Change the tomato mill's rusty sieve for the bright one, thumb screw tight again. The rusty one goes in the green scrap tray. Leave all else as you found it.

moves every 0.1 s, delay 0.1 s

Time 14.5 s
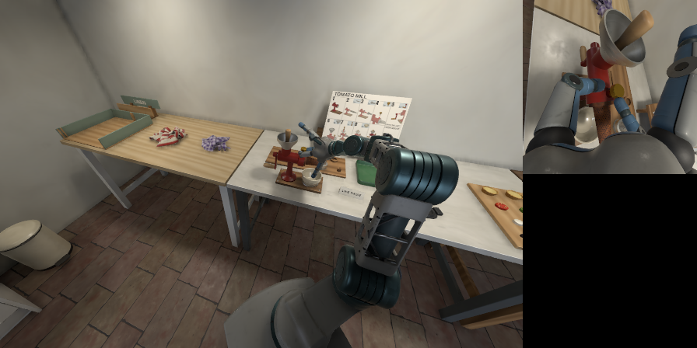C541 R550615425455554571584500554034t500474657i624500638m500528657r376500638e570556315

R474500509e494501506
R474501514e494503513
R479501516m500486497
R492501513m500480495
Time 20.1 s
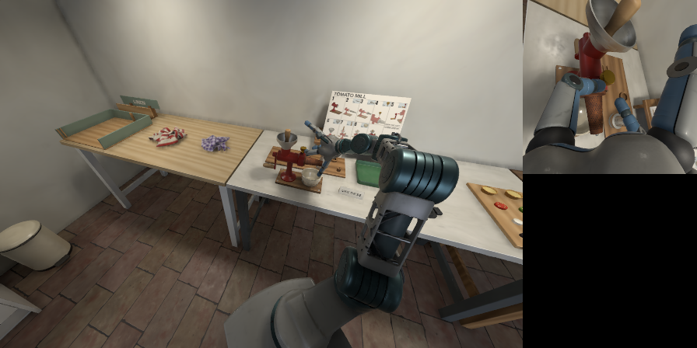C541 R557615426454554570584500555026t500480654i624500638m500526657r376500638e575558317

R493500495t500494503
R497500499t500493503
hold
hold
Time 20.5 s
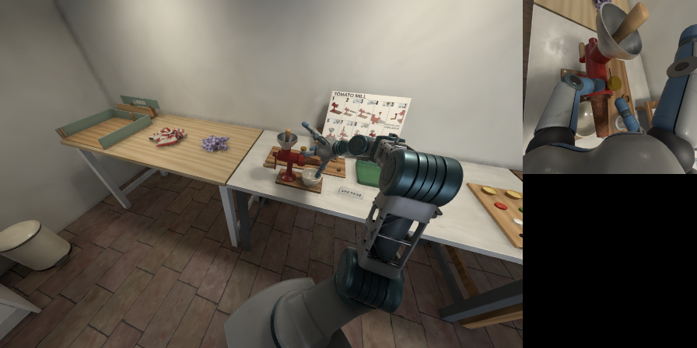C541 R555614425454554570584500555032t500475657i624500638m500526657r376500638e574557315

Rt500499500
R499500499
R491500497
R483500496
R479500499
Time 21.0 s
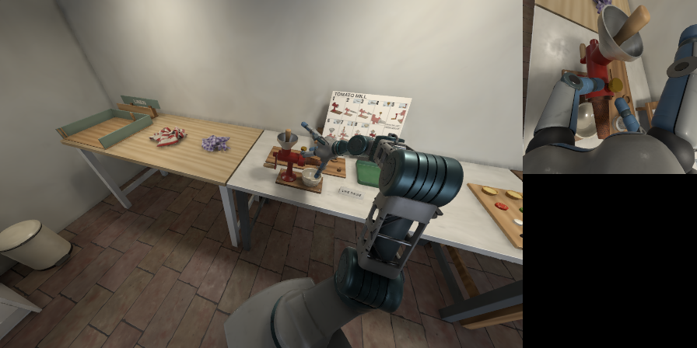C541 R552615424454554570584500555033t500474657i624500638m500526657r376500638e572556314

R480501503
R479501509
R479501514m500493499
R480501520m500491499
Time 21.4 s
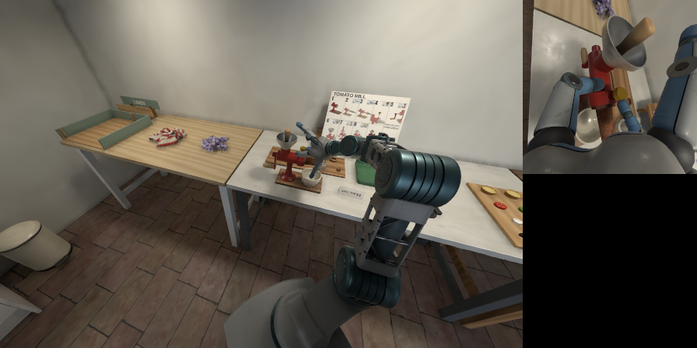C541 R548614426456555572585500552043t500474657i624500638m500535659r376500638e569556315

R484501522m500485497
R498501518m500480495
R514500515500499500500m500483495
R522500512m500492497
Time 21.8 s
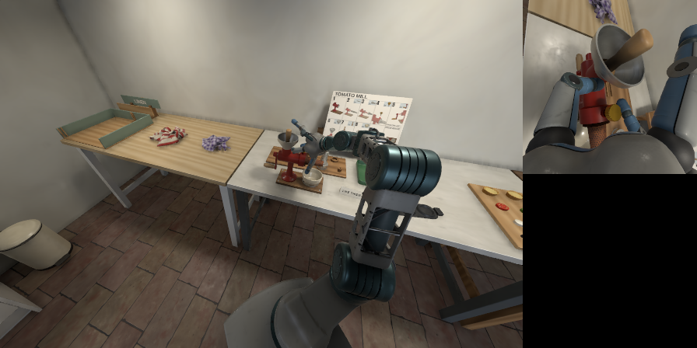C541 R546615433454555570584500555032t500474657i624500638m500524657r376500638e570558323

R524500509m500502500
R524500503m500506502
R522500497m500506502
R520500491
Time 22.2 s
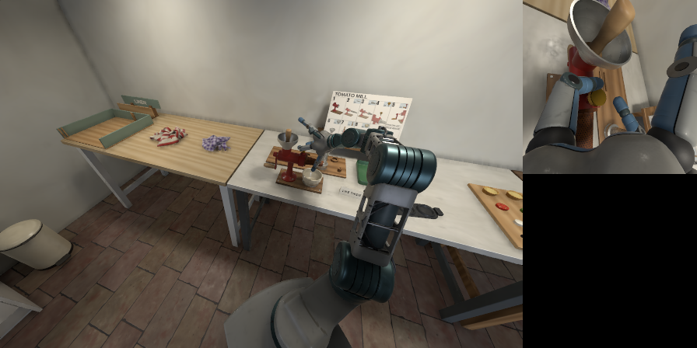C541 R554614436453554570583500556037t500468659i624500638m500524657r376500638e575561326

R520501486t500509497
R517501482t500514496
R511501480t500518494
R501501482t500520494
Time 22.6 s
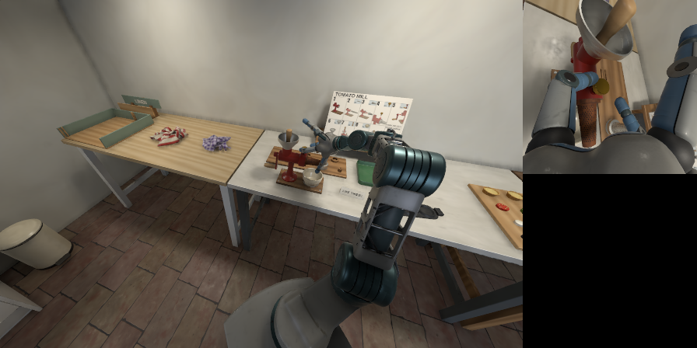C541 R558614430453554570583500555043t500464660i624500638m500526657r376500638e576559321

R488501485t500514495
R477500488t500501500
R476500491t500494502e491495488
R476500497t500493503e492497493
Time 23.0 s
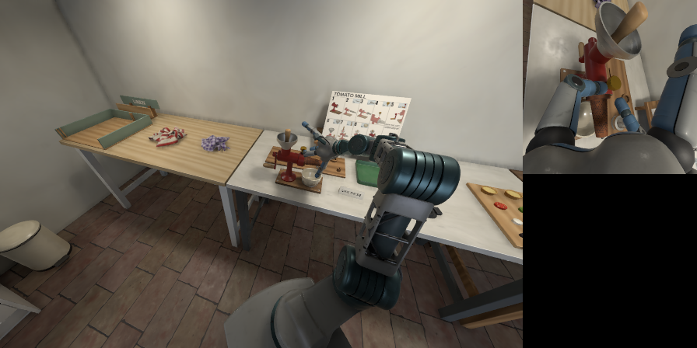C541 R552614424454554570584500555027t500480655i624500638m500526657r376500638e572556314

R479499502
R478500509t500498501
R478500515m500493498
R480500520m500490498
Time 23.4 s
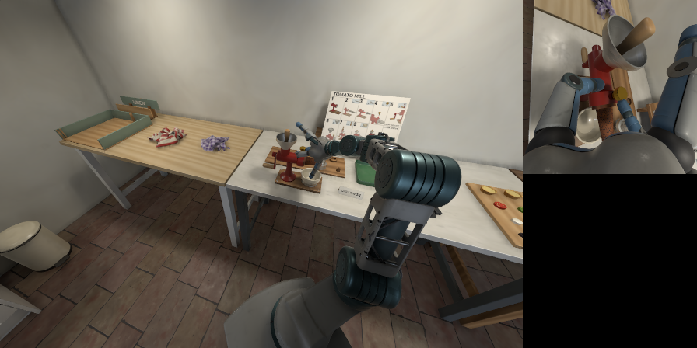C541 R547614425456555571585500552043t500474658i624500638m500535659r376500638e568556315

R485501522m500484497
R499501518m500479495
R514500515m500483495
R522500512m500491497
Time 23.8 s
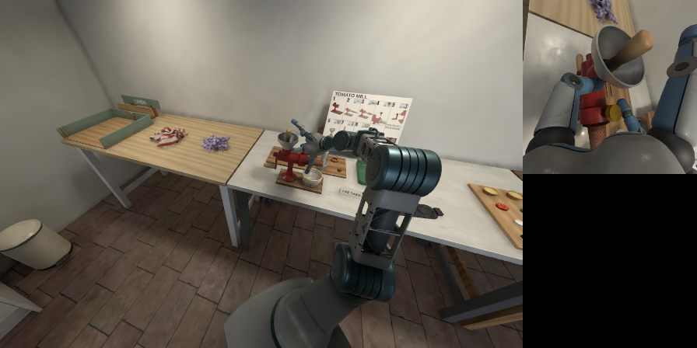C541 R546615433454555570584500555032t500474658i624500638m500524657r376500638e570558323

R525500509m500502501
R524500503m500506502
R521500497m500506502
R520500491500501500500m500504501
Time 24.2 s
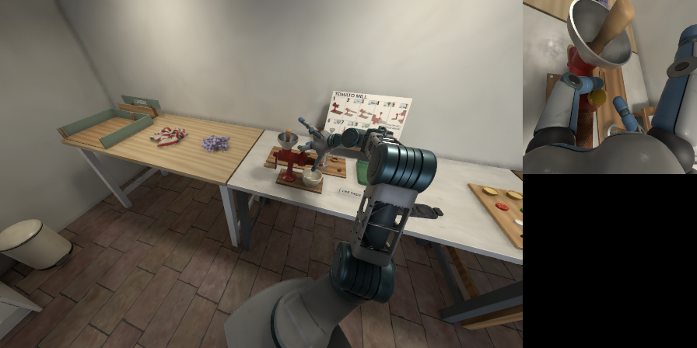C541 R554614436453554570583500556037t500468659i624500638m500524657r376500638e575561326

R521501486t500508497
R517501482t500514495
R511501480t500519494
R501501482t500520493
